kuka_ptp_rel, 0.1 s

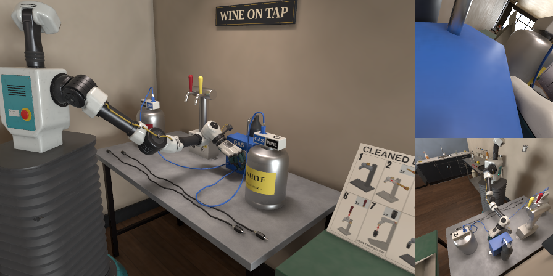R joints 31 40 51 -18 -84 106, 391 -727 790, 3 -32 -95, -51 -82 26, 9, tips 15 37 123, 25 63 126, 5 59 125, -11 43 56, -22 41 51. Torso joints 282. Base. Camera -875 -983 1363, 90 30 -32, 31 -95 1

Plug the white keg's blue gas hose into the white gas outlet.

PTP_REL {A1 -0.06, A2 0.02, A3 0.11, A4 0.04, A5 -0.05, A6 0.01}
GRIP(0.0)
SET_thumb({thumb_x -0.2, thumb_y -4.1, thumb_z 1.5})
SET_index({index_x 0.4, index_y 3.3, index_z 1.5})
SET_middle({middle_x 0.1, middle_y 2.5, middle_z 1.3})
SET_ring({ring_x -0.2, ring_y 0.6, ring_z 0.9})
